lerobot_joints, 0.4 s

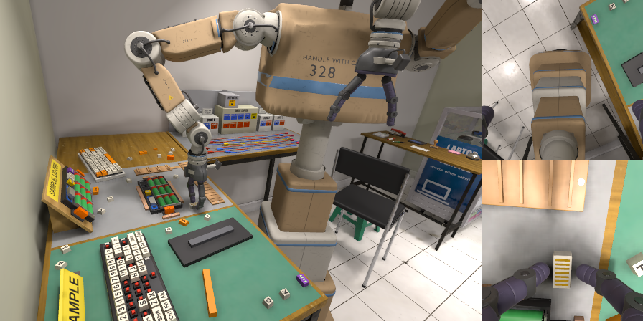R joints 9 77 -76 119 -29 -40 79, 99 -406 19, 0 0 -100, 89 46 0, 24, tips 0 -21 146, 0 20 147. L joints 120 -13 -91 90 -81 29 -75, 283 -26 380, 0 0 -100, 0 -100 0, 126, tips 0 75 146, 0 -74 147. Torso joints 638. Base. Camera 827 -379 482, -91 14 -38, 10 99 11
{"right_j1.pos": 8.9, "right_j2.pos": 77.1, "right_j3.pos": -76.5, "right_j4.pos": 119.5, "right_j5.pos": -28.6, "right_j6.pos": -39.6, "right_j7.pos": 78.7, "right_grip.pos": 19, "right_thumb_x.pos": 0.0, "right_thumb_y.pos": -20.7, "right_thumb_z.pos": 145.9, "right_index_x.pos": 0.0, "right_index_y.pos": 20.2, "right_index_z.pos": 146.7, "left_j1.pos": 120.3, "left_j2.pos": -13.4, "left_j3.pos": -91.1, "left_j4.pos": 89.7, "left_j5.pos": -81.3, "left_j6.pos": 29.2, "left_j7.pos": -74.9, "left_grip.pos": 100, "left_thumb_x.pos": 0.0, "left_thumb_y.pos": 74.6, "left_thumb_z.pos": 146.0, "left_index_x.pos": 0.0, "left_index_y.pos": -74.0, "left_index_z.pos": 146.6, "t1.pos": 638.1, "forward.pos": 0.0, "left.pos": 0.0, "turn_left.pos": 0.0}

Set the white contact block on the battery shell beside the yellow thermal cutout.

{"right_j1.pos": 8.9, "right_j2.pos": 77.2, "right_j3.pos": -76.5, "right_j4.pos": 119.5, "right_j5.pos": -28.5, "right_j6.pos": -39.6, "right_j7.pos": 78.7, "right_grip.pos": 9, "right_thumb_x.pos": 0.0, "right_thumb_y.pos": -13.2, "right_thumb_z.pos": 145.9, "right_index_x.pos": 0.0, "right_index_y.pos": 13.2, "right_index_z.pos": 146.8, "left_j1.pos": 120.3, "left_j2.pos": -13.4, "left_j3.pos": -91.1, "left_j4.pos": 89.7, "left_j5.pos": -81.3, "left_j6.pos": 29.2, "left_j7.pos": -74.9, "left_grip.pos": 100, "left_thumb_x.pos": 0.0, "left_thumb_y.pos": 74.6, "left_thumb_z.pos": 146.0, "left_index_x.pos": 0.0, "left_index_y.pos": -74.0, "left_index_z.pos": 146.6, "t1.pos": 638.1, "forward.pos": 0.0, "left.pos": 0.0, "turn_left.pos": 0.0}
